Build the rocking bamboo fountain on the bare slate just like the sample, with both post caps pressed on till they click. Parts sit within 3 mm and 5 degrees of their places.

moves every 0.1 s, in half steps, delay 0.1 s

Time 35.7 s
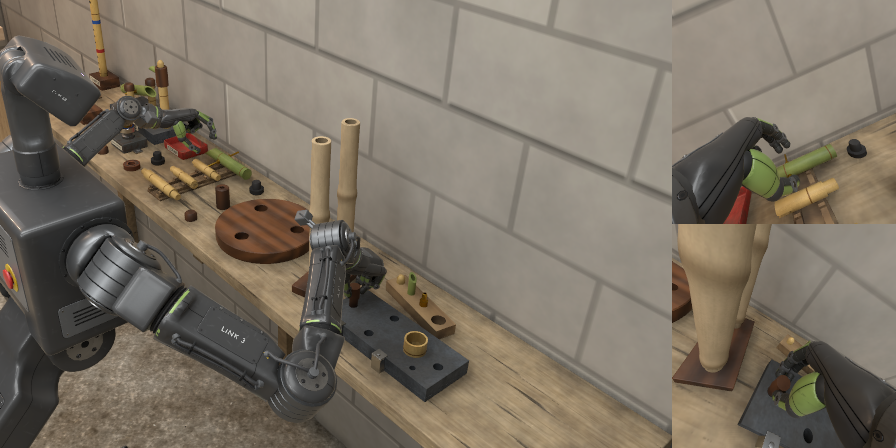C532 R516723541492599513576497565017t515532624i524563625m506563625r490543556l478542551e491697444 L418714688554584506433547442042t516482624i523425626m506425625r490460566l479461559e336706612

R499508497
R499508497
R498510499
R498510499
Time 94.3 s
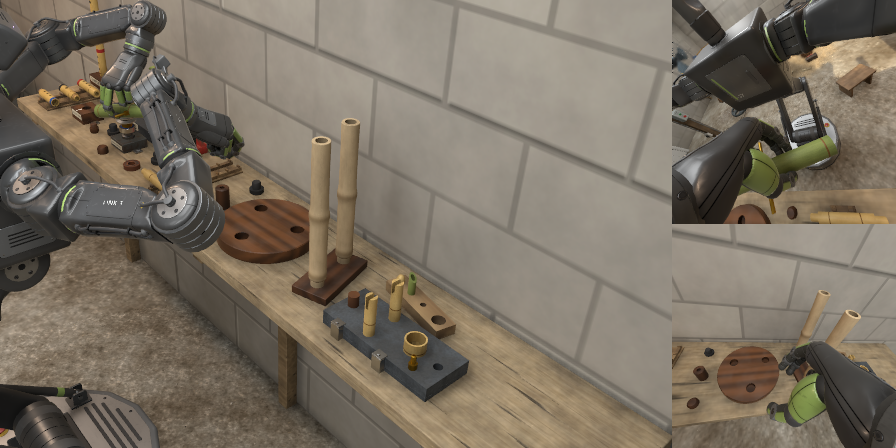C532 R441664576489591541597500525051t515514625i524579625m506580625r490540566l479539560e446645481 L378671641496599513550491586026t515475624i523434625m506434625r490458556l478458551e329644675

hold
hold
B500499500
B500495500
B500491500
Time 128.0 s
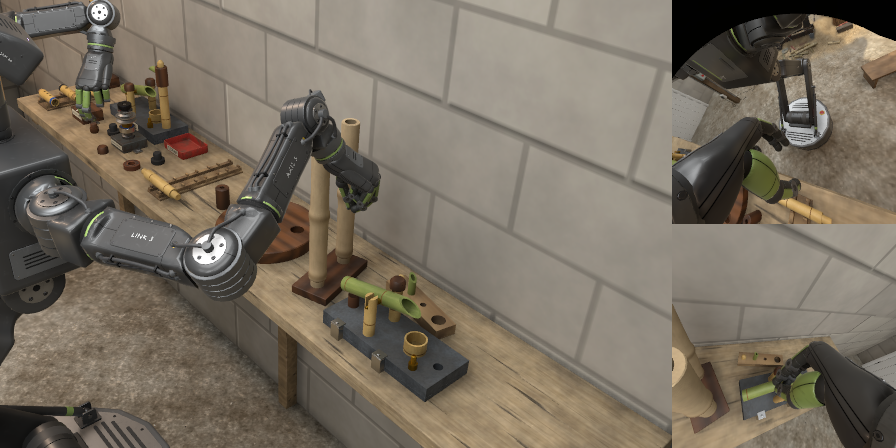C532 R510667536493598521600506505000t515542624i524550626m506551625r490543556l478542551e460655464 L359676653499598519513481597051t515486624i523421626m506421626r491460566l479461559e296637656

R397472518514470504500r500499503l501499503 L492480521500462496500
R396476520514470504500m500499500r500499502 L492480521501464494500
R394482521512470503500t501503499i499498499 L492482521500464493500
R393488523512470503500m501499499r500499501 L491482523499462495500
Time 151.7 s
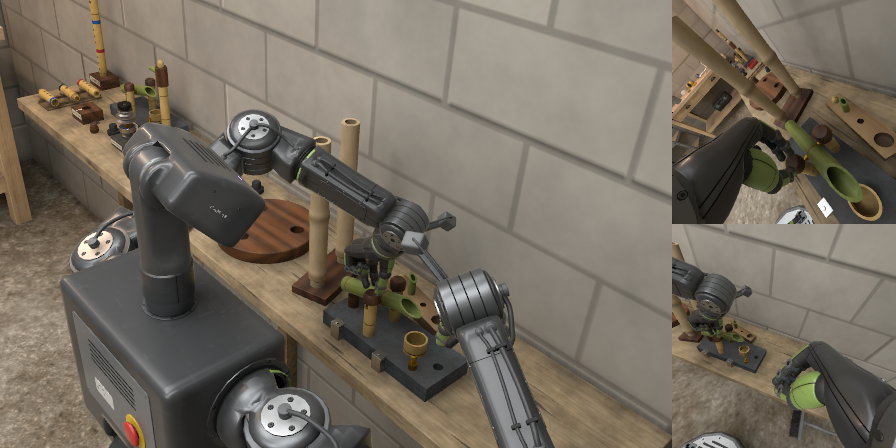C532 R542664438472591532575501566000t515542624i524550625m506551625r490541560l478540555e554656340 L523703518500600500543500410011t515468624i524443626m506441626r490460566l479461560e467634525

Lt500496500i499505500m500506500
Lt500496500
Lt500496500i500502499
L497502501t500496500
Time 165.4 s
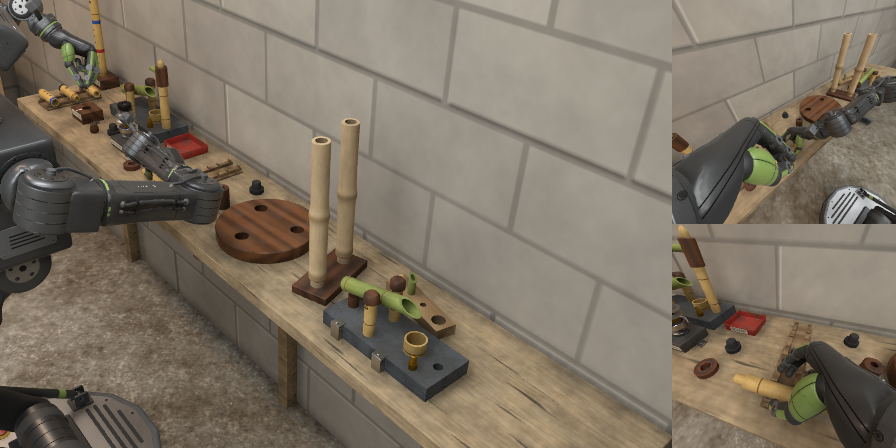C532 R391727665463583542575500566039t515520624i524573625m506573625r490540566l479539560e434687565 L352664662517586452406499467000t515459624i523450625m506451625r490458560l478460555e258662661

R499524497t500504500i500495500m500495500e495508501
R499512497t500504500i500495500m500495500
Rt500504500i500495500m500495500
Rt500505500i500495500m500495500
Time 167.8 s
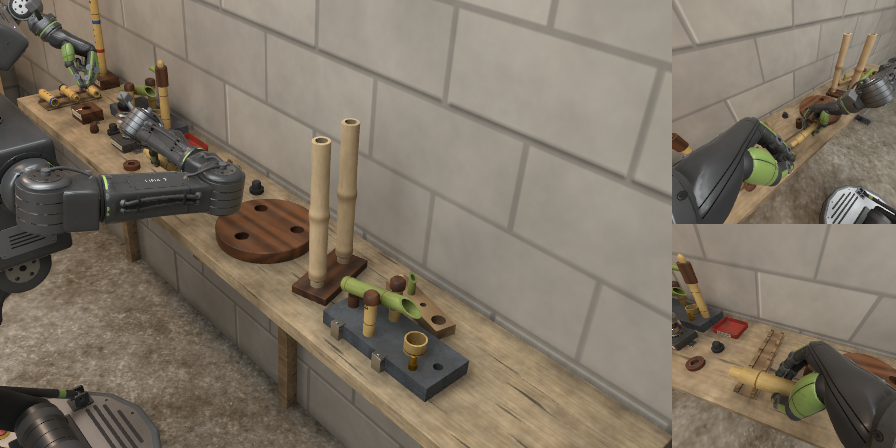C532 R401703641469587538576499565021t515528624i523564625m506564625r490542556l478541551e449671550 L352664662517586452406499467000t515459624i523450625m506451625r490458560l478460555e258662661

R547456409487502487500e530456434
R549460408486502489500e526458429
R551464409486502489500e519460425
R553464410487502487500
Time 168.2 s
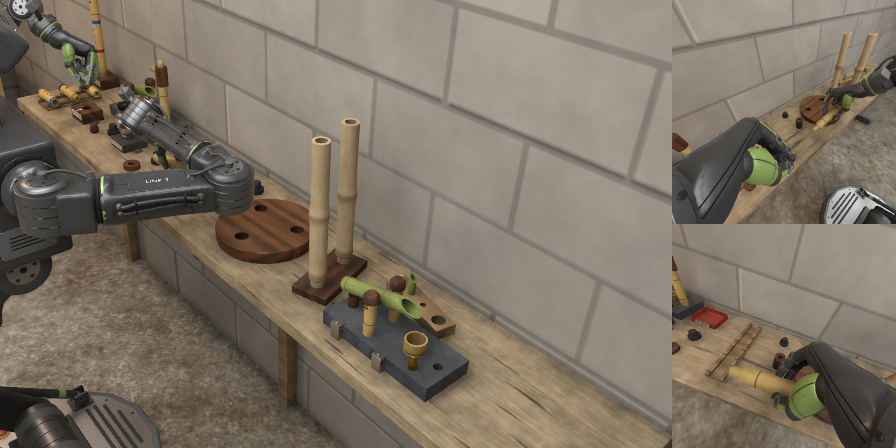C532 R411695622478593530577498563021t515528624i523564626m506564625r490543556l478542551e455662536 L352664662517586452406499467000t515459624i523450625m506451625r490458560l478460555e258662661

R554472409485502486500
R557468411487502487500
R557472411486502489500
R559474412486502489500t501517495i499490497m500491496
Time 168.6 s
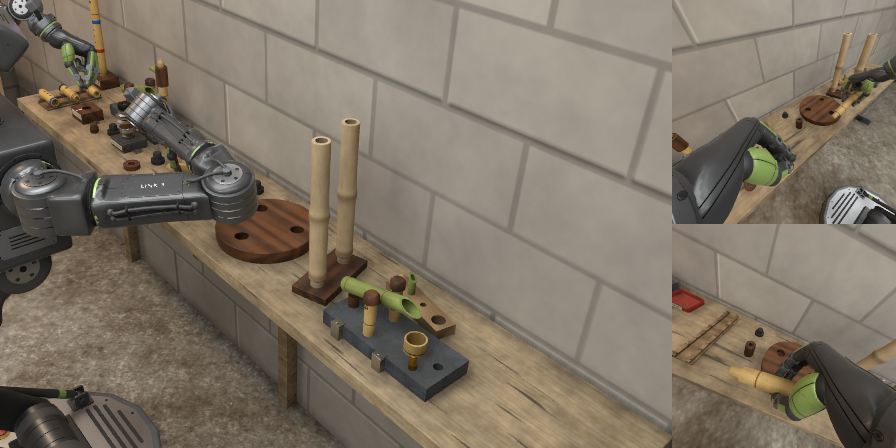C532 R423688602488597521578497562021t515528624i523564626m506564625r490543556l478542551e458656517 L352664662517586452406499467000t515459624i523450625m506451625r490458560l478460555e258662661

R560476415486502489500t501519494m500490496e488484410
R563478414484502488500t501517495m500491496e483484406
R563480414485502486500t500514496i499492497m500493497
R565482413487502487500
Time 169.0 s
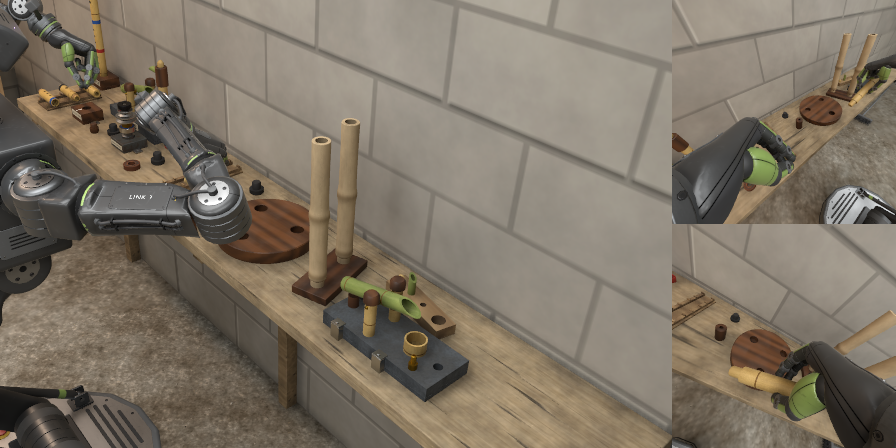C532 R438683581497600509579497561021t515528624i523564626m506564625r490543556l478542551e454653492 L352664661517586452406499467000t515459624i523450625m506451625r490458560l478460555e258662660

R566482416486502489500t500515496i499493498
R568484417484502488500
R568486420485502486500
R572488422485502486500
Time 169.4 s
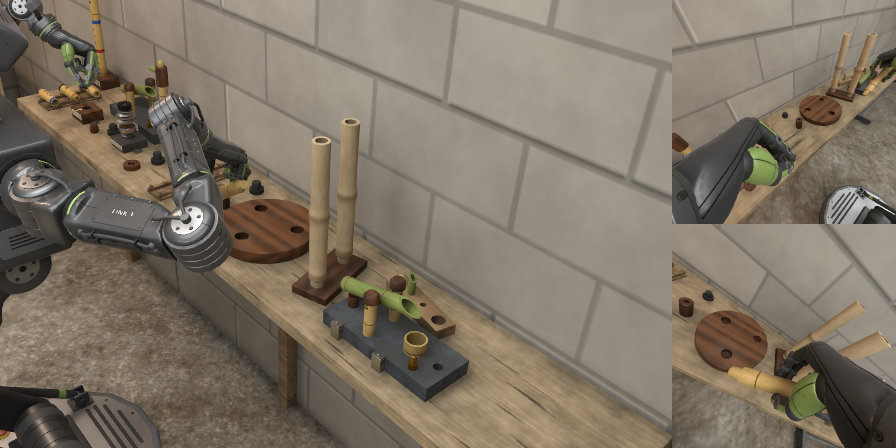C532 R451680565505600500580496560022t514528624i524564625m506564625r490543556l478542551e449654479 L352664661517586452406499467000t515459624i523450625m506451625r490458560l478460555e258662660

R572490422484502488500t501516496i499492498
R574492423484502488500t501518495i499491498m500491497
R574494425484500488500t502521494i499490497m500490496
R576496426484500488500t502522493
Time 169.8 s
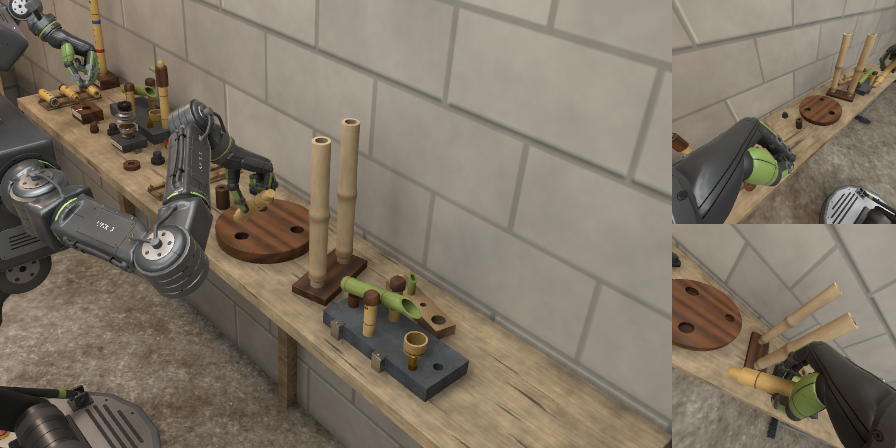C532 R467678547514598488580496560021t514528624i524563625m506564625r490543556l478542551e441657466 L352664661517586452406499467000t515459624i523450625m506451625r490458560l478460555e258662661

R577498429485500486500
R578500430483502485500
R580502431482502487500
R582504432482500487500
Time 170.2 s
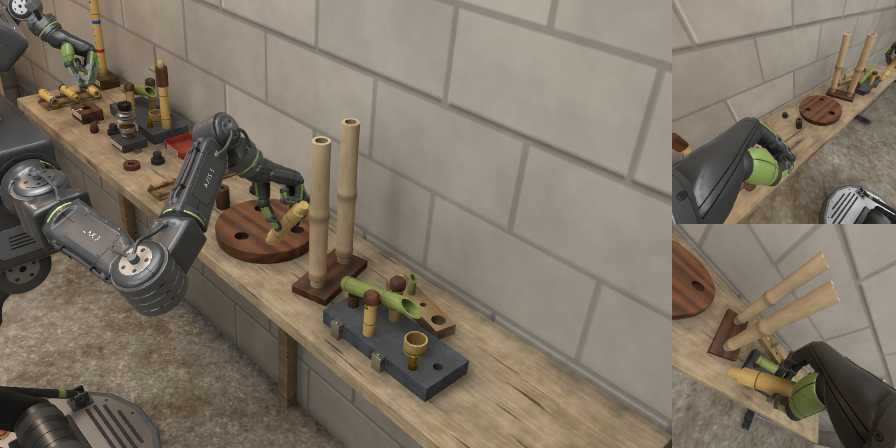C532 R483678531523594476580496560021t514528624i524563625m506564625r490543556l478542551e435659459 L352664661517586452406499467000t515459624i523450625m506451625r490458560l478460555e258662661

R585506434482500487500
R585508439483500485500
R586512441483498485500
R588516445482498487500
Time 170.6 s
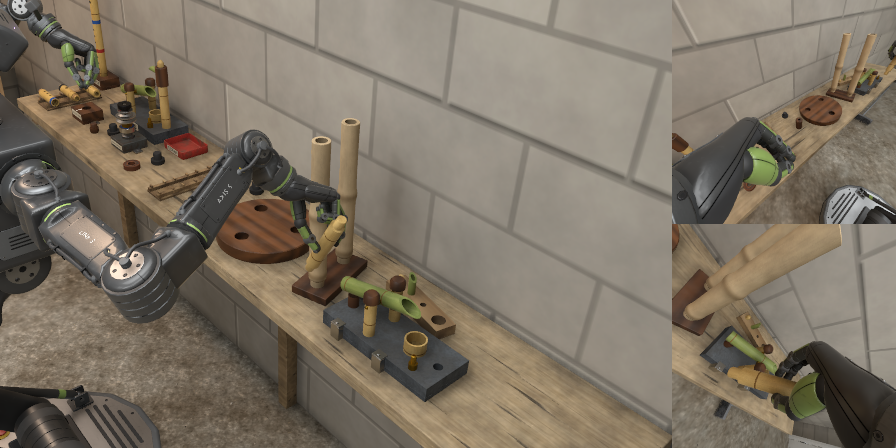C532 R502679516531588464580496560021t514528624i524563625m506564625r490543556l478542551e432659456 L352664661517586452406499467000t515459624i523450625m506451625r490458560l478460555e258662661

R589518448480498486500
R590522453481498484500
R593526460481498484500
R594534467479498485500
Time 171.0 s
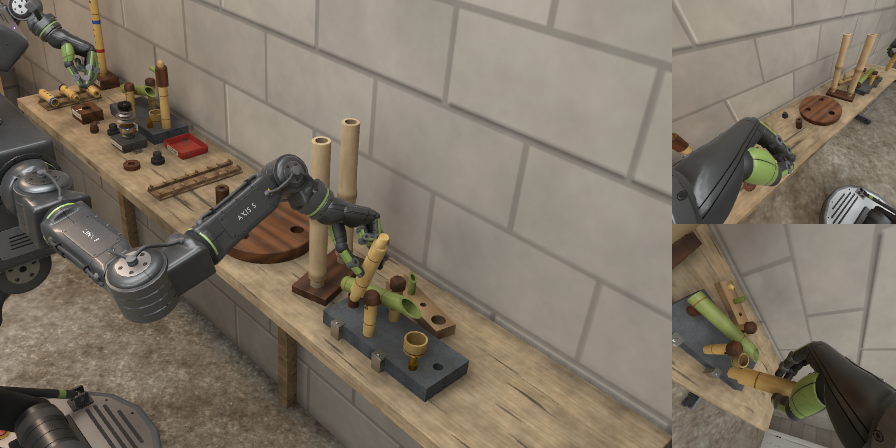C532 R522683504539579453579497561021t514528624i524563625m506564625r490543556l478542551e433660458 L352664661517586452406499467000t515459624i523450625m506451625r490458560l478460555e258662660

R592542473479496485500e530502532 Le500502500
R592550482480494483500
R586556493480494483500
R568568503482496487500
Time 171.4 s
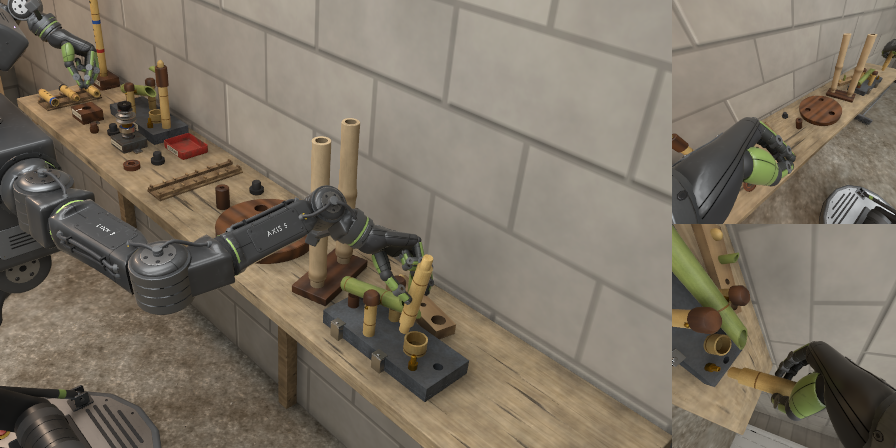C532 R542691496548566442578499563021t514528624i524563625m506564625r490543556l478542551e440661464 L352664661517586452406500467000t515459624i523450625m506451625r490458560l478460555e258662661

R549566511487496487500
R529554510t503521493
R511538509
R501518505
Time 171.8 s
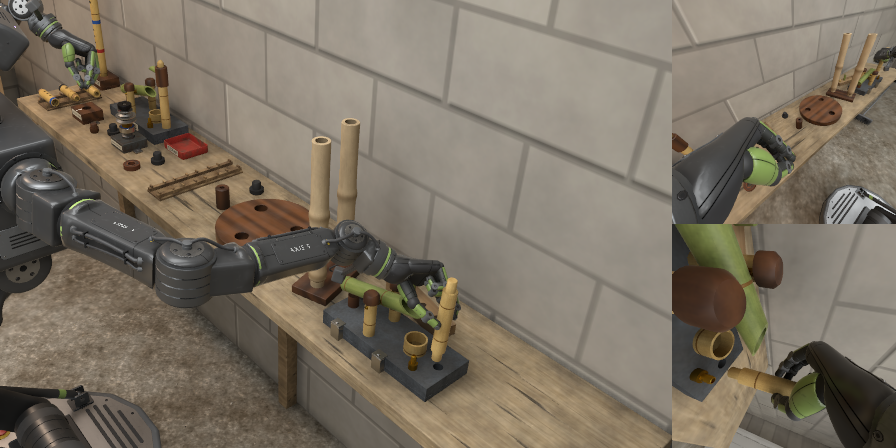C532 R554705496554556437576500565021t515528624i524563625m506564625r490543556l478542551e446665473 L352664661516586452406499467000t515459624i523450625m506451625r490458560l478460555e258662661

R500506504t502514497i498493498m499492497
hold
Rt501515496
Rm500493497
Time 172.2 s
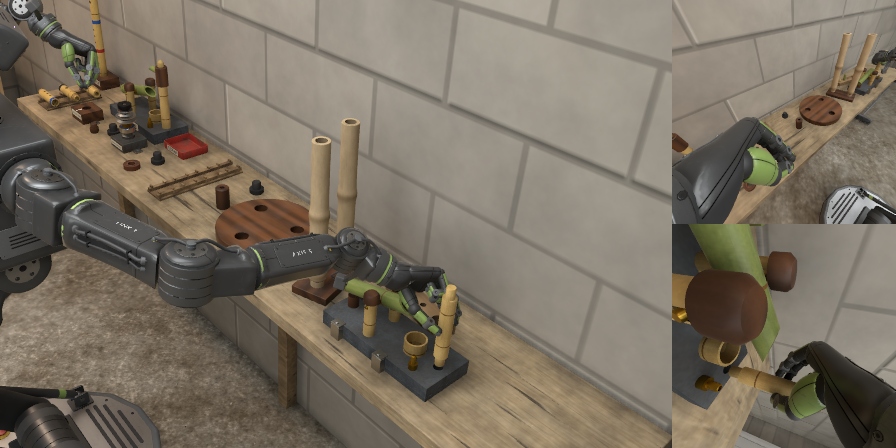C532 R555707497554556437576500565021t516527625i523564625m506563625r490543556l478541551e446666474 L352664661516586452406499467000t515459624i523450625m506451625r490458560l478460555e258662661

R497496501
hold
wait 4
R497498501
R496498502
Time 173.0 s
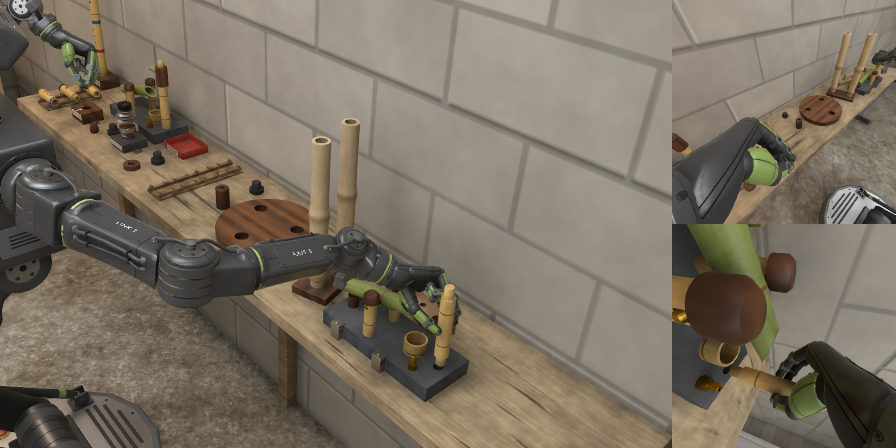C532 R555707497554556437576500565021t516527625i523564625m506563625r490543556l478542551e446666474 L352664661516586452406499467000t515459624i523450625m506451625r490458560l478460555e258662661

hold
hold
hold
R500498500t499515496i500493498
R500502500499500502500
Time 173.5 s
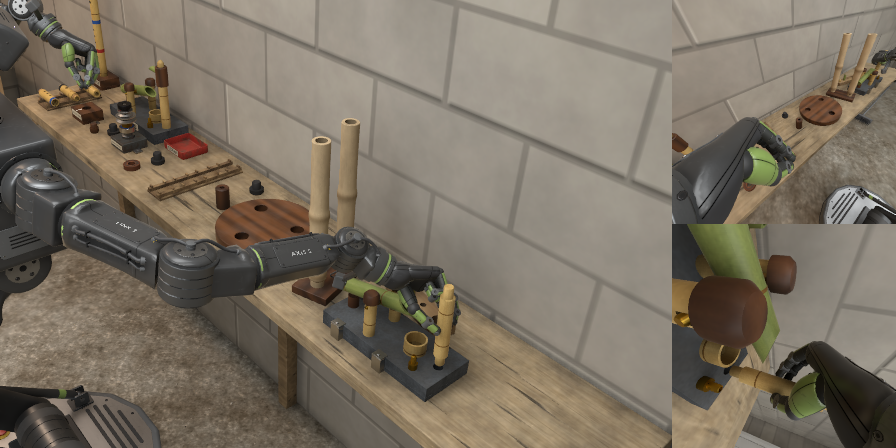C532 R554707497554556437576500565021t516527625i523564625m506563625r490543556l478542551e446666474 L352664661516586452406499467000t515459624i523450625m506451625r490458560l478460555e258662661

R499504502498500503500
R499504502498500503500
R499504502
hold
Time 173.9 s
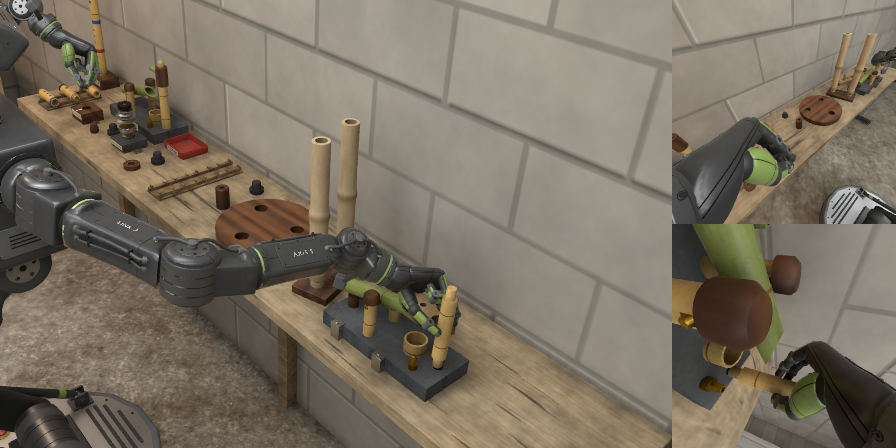C532 R555709497553556437576502565021t515527624i524563625m506564625r490543556l478542551e447666474 L352664661516586452406499467000t515459624i523450625m506451625r490458560l478460555e258662661

R497502501
R497502501
R497506501
R500508500
